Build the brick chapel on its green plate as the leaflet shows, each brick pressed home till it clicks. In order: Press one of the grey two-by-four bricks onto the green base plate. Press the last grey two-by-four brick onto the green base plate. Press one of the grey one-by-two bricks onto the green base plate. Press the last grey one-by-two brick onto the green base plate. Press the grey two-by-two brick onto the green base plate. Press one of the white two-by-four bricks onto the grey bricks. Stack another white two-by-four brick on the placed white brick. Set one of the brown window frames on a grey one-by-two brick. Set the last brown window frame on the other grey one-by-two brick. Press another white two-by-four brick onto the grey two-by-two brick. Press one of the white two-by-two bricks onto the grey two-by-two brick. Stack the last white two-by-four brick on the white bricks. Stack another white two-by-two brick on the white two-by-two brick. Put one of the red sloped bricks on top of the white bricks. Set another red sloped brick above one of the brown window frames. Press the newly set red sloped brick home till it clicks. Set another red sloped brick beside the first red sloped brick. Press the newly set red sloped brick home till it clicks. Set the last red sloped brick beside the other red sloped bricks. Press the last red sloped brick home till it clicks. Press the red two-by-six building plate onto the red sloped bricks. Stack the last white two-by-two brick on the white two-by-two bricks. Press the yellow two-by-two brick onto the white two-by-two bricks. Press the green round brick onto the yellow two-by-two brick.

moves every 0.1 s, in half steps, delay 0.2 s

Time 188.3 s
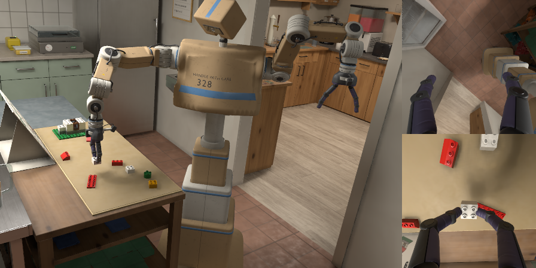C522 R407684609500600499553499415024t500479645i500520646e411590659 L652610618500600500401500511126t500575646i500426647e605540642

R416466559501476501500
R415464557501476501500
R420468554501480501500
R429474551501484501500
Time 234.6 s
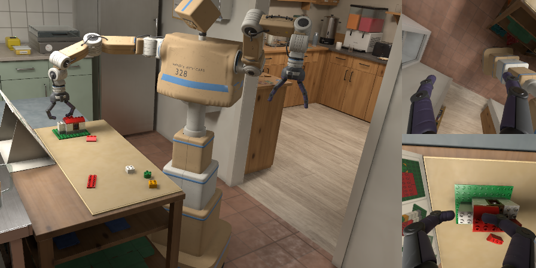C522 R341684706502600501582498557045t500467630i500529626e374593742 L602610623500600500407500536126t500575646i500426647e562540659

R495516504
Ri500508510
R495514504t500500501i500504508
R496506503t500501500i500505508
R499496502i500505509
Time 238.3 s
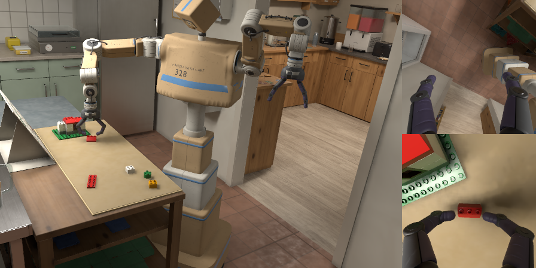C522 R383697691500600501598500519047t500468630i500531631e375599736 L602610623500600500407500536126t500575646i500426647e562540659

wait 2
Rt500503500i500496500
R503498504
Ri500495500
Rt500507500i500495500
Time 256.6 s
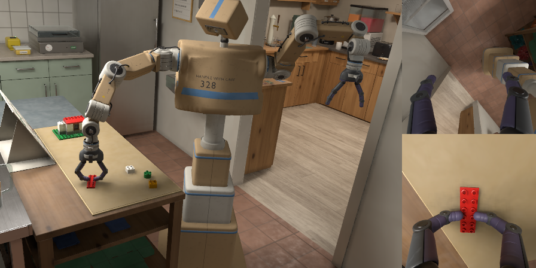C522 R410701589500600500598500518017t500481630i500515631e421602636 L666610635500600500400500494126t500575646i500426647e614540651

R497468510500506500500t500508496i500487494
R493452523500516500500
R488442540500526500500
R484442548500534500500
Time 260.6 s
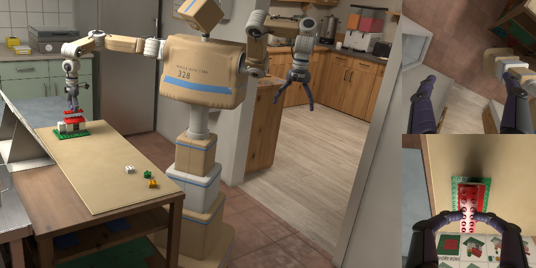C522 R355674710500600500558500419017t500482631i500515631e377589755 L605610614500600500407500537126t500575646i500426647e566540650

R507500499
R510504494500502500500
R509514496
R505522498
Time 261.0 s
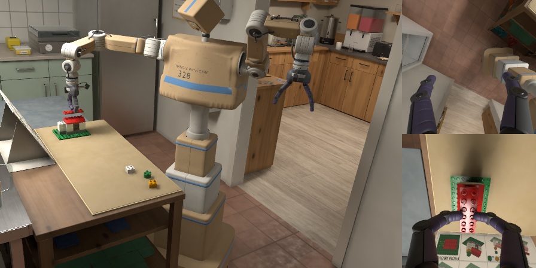C522 R356674709500600500558500419017t500482631i500515631e377590755 L606610614500600500407500537126t500575646i500426647e566540650

R504524502
R502518501
R504510502
R504504502
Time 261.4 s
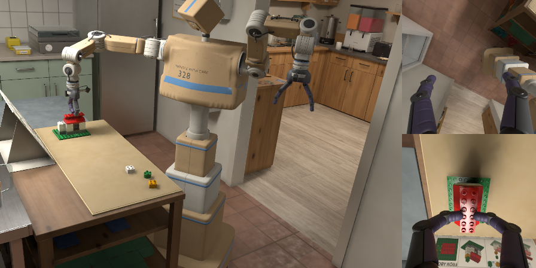C522 R357678708500600501558500418017t500482631i500515631e377591754 L606610614500600500407500537126t500575646i500426647e566540650

hold
Rt500505498i500492496
Rt500506497i500491495
Rt500507497i500490495
Rt500508496i500489494
Rt500509496i500488493
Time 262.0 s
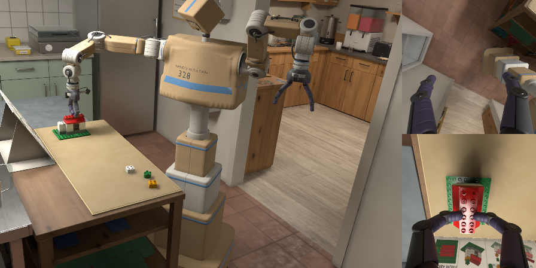C522 R356680708500600500558500418017t500481630i500515630e377591753 L606610614500600500407500537126t500575646i500426647e566540650

R503500504
R500496504
R500494504500502500500
Rt500507496i500489494
R503498504t500505498i500493497
R503502504t500504498i500494497
R504506502
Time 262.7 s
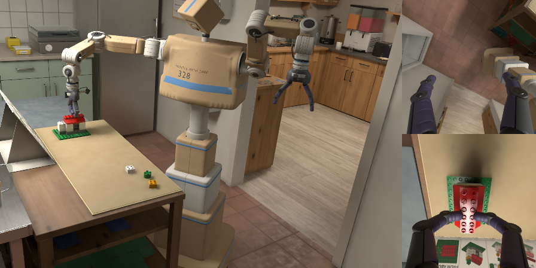C522 R356679709500600500557500418017t500482631i500515630e377591754 L606610614500600500407500537126t500575646i500426647e566540650

R503508504t500505498i500493497
R503510504t500506497i500492497
R502512505t500507497i500491496
R502516505i500489496
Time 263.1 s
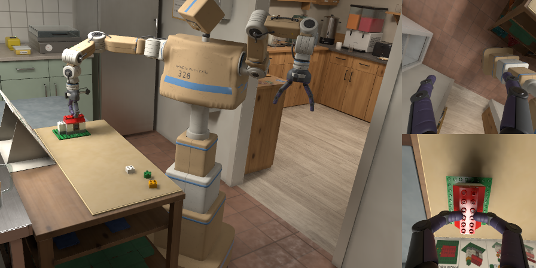C522 R356680709500600500557500418017t500481630i500515630e377591754 L606610614500600500407500537126t500575646i500426647e566540650

R500518504t500508497i500488495
R500520504t500509497
R499524506
R498526508
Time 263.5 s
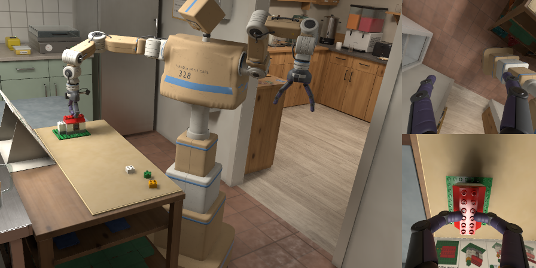C522 R356681709500600500557500418018t500481628i500515628e377592753 L606610614500600500407500537126t500575646i500426647e566540650

R498530508
R498532508
hold
hold
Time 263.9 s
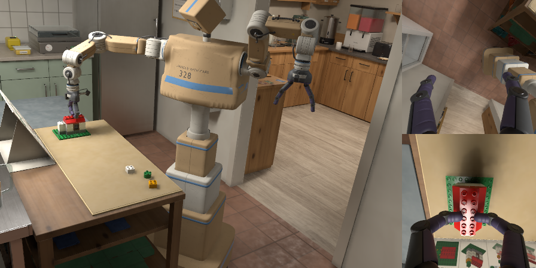C522 R356682709500600500557500418018t500482627i500516627e377592753 L607610614500600500407500537126t500575646i500426647e566540650

R502508505t500506499i500490498
R504494502t500502500i500496500
R504492502t500499499i500501499
R504490502t500497499i500503499
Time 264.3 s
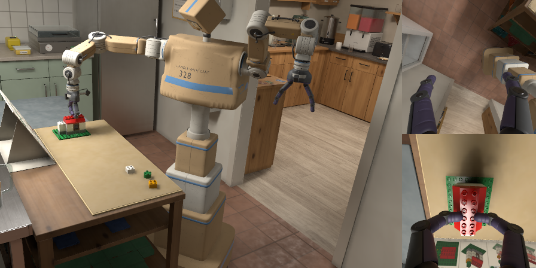C522 R356682709500600500557500418018t500482628i500516628e377592753 L606610614500600500407500537126t500575646i500426647e566540650

R504478502t500496499i500504499
R504466500
R504454500t500498501i500503501
R504448500t500498502i500503502
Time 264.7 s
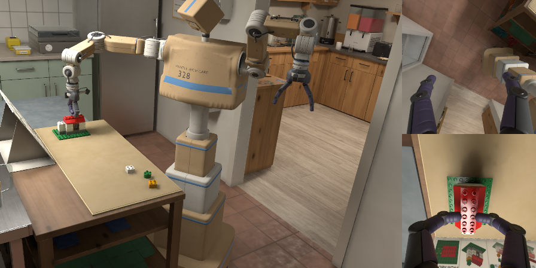C522 R356679709500600500557500418023t500479627i500519627e377592754 L606610614500600500407500537126t500575646i500426647e566540650

R505458498i500504502e502478496
R508474497t500499502i500503502
R506486496
hold
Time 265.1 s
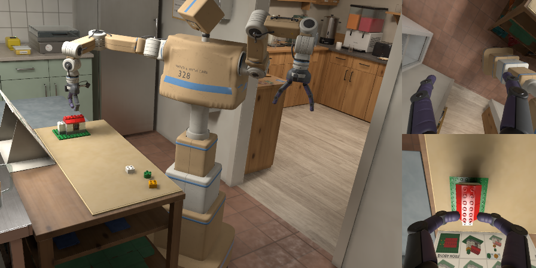C522 R356671708500600500557500418029t500476629i500522629e377589755 L606610614500600500407500537126t500575646i500426647e566540650

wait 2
Rt500498502i500503502
Rt500488511i500513511
Rt500472516i500531517
Rt500458514i500539515
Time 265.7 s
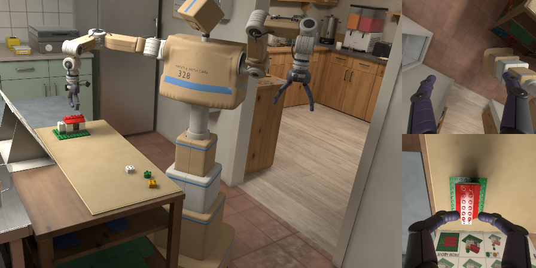C522 R357670708500600500557500418031t500476630i500524630e377588755 L606610614500600500407500537126t500575646i500426647e566540650

Rt500461506i500534507
Rt500476500i500524500
hold
hold
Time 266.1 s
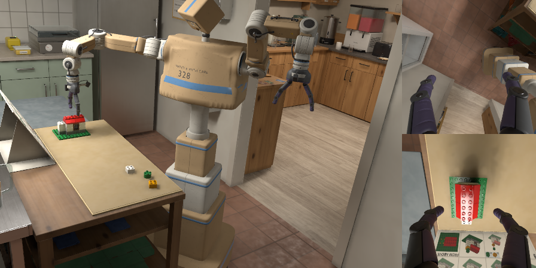C522 R357670708500600500557500418110t500435648i500562648e377588755 L606610614500600500407500537126t500575646i500426647e566540650

hold
R514498491500496500500t500512500i500488500
R524500479500492500500t500513500
R542502458500484500500t500512500i500489500
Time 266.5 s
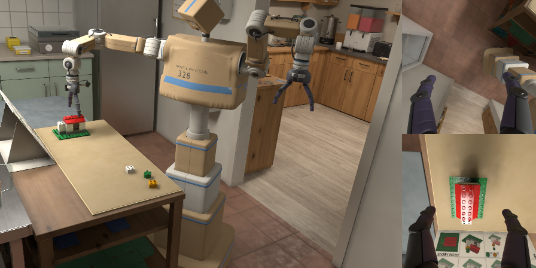C522 R357670708500600500557500418126t500426646i500574647e377588754 L606610614500600500407500537126t500575646i500426647e566540650

R556504443500478500500t500507499i500490499
R571508431500470500500t500505500i500489500e504486435
R577510425498464499500t500505500i500489500e509480426
R579508421498458499500t500505500i500488500
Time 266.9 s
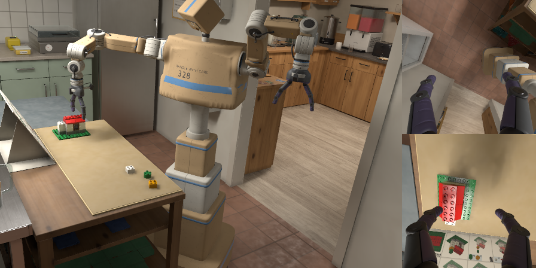C522 R366671698500600501567501426100t500441646i500558647e377587748 L606610614500600500407500537126t500575646i500426647e566540650

R580508420498454499500t500507500i500488500
R579508421500450500500t500507500i500488500
R580510420498448499500t500508500i500489500
R580510420498448499500t500508500i500495500
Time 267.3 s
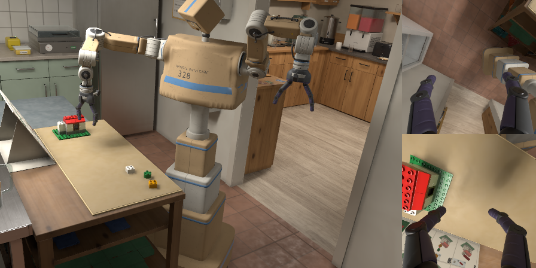C522 R382674681500600501587501450080t500448646i500544647e379584733 L606610614500600500407500537126t500575646i500426647e566540650

R579510421498448499500t500508500i500495500e547498409
R580508420498446499500t500508500
R576508422500448500500t500504500
R580510420498450499500t500503499i500493499
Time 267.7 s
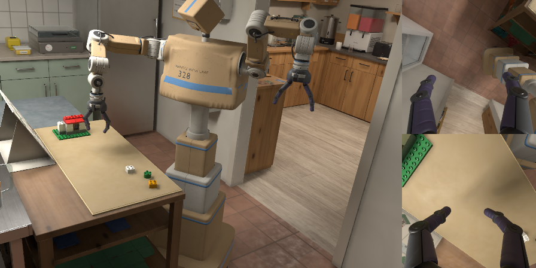C522 R398677664500600501599500486063t500458646i500537647e387584714 L606610614500600500407500537126t500575646i500426647e566540650

R579510421498454499500t500504500i500499500
R579510421497456501500t500505499i500494499
R575510424497460501500t500503500i500503500
R565514435498470499500
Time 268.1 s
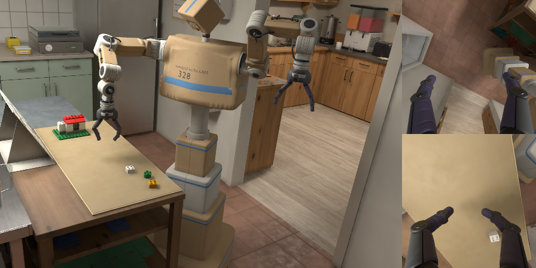C522 R414679647500600501598500521053t500463646i500532646e401585697 L606610614500600500407500537126t500575646i500426647e566540650

R554516447498478499500
R533518466497486501500
R519518481497490501500
R508512493
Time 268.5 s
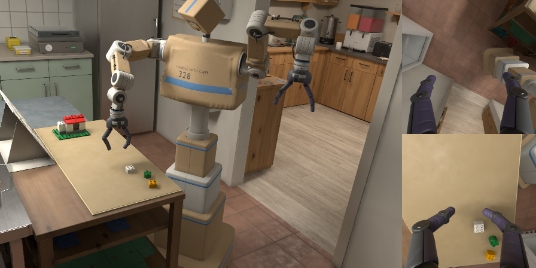C522 R427683634501600501592499540053t500465646i500535646e418589684 L606610614500600500407500537126t500575646i500426647e566540650

hold
hold
hold
hold
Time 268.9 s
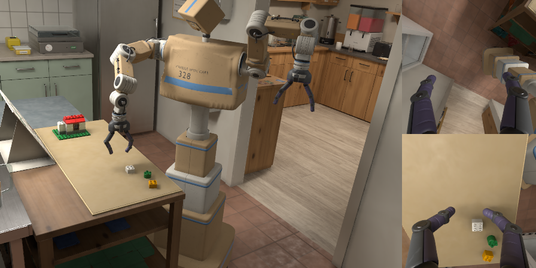C522 R429685632500600500590500543053t500465646i500535646e423592682 L606610614500600500407500537126t500575646i500426647e566540650

hold
R496498507
R495498509
R496498507
hold
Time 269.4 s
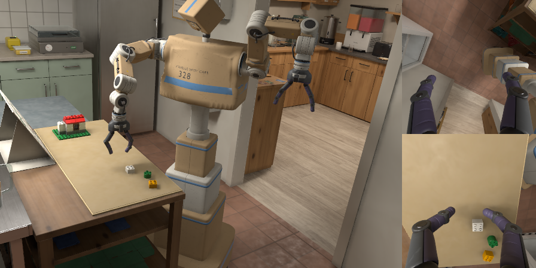C522 R428685632500600500590500543053t500465646i500535646e423592682 L606610614500600500407500537126t500575646i500426647e566540650

hold
hold
B502504506
B506514519
B510523532
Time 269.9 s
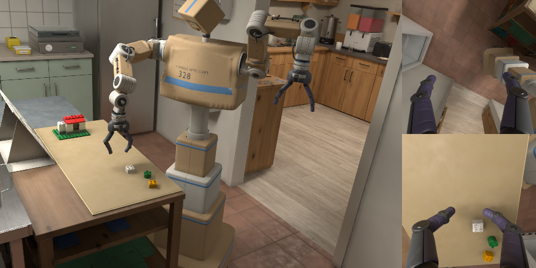C522 R428685632500600500590500543053t500465646i500535646e422592682 L606610614500600500407500537126t500575646i500426647e566540650

B511525534
B508516523
hold
hold
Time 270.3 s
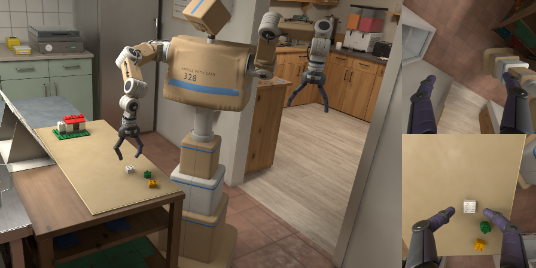C522 R444685618500600500586500550053t500465646i500535646e432592670 L623611614500600500404500529126t500575646i500426647e578540648

hold
R500496504500500500500
hold
hold
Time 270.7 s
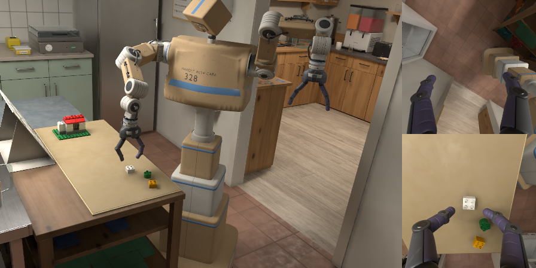C522 R443685618501600500586500551053t500465646i500535646e433591667 L622609616500600500404500528126t500575646i500426647e579540648

hold
R497498505
hold
hold
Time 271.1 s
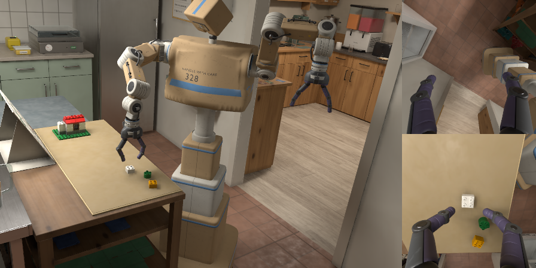C522 R445685618500600500586500551053t500465646i500535646e434591667 L624610615500600500404500528126t500575646i500426647e580540648

R495520504500502500500t500505500i500495500
R492542505500504500500
R492554505500504500500
R495544504t500505500i500495500
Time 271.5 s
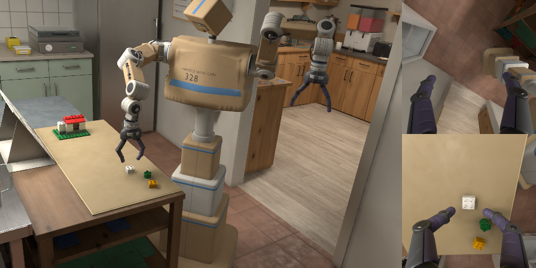C522 R444688618500600500586500550050t500467646i500533646e434593667 L623610615500600500404500528126t500575646i500426647e580540648

R500530504t500505500i500495500
R500514504
R500506504t500504500i500496500
Rt500504500i500496500
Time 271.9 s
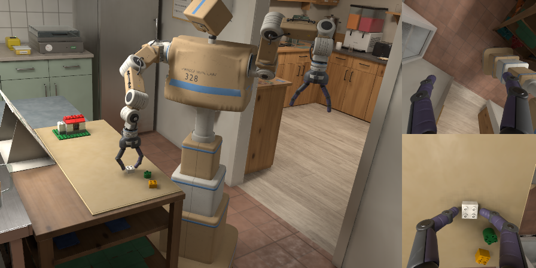C522 R443697618500600501587500549038t500473646i500528646e437600667 L623610615500600500404500528126t500575646i500426647e580540648

Rt500504500i500496500
Rt500504500i500496500
Rt500504500i500496500
Rt500506498i500491497
Rt500518493i500474489
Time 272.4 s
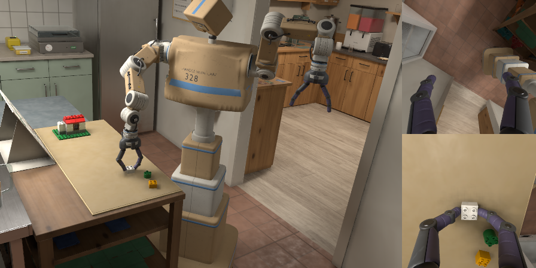C522 R443697618500600500587500549029t500478646i500523647e437601667 L623610615500600500404500528126t500575646i500426647e580540648

R498494506t500528486i500459477
R496484507500502500500t500530484i500456474
R489472510500504500500t500531484
R468464525500510500500
R444462540500518500500
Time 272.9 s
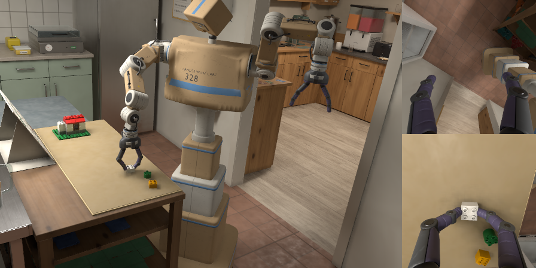C522 R443696618500600500587500549025t500480645i500521645e436600667 L623610615500600500404500528126t500575646i500426647e580540648

R425464552500526500500
R413466559500532500500
R412468560501536498500
R414470557501538498500
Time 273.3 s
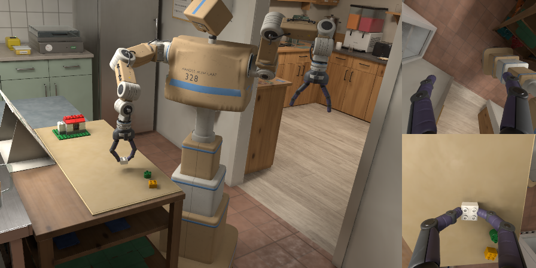C522 R433689624499600500592501538024t500480645i500522645e422593672 L623610615500600500404500528126t500575646i500426647e580540648

R418472555501538498500e442482551
R425474552500538500500
R427474551500538500500
R428476549502538501500
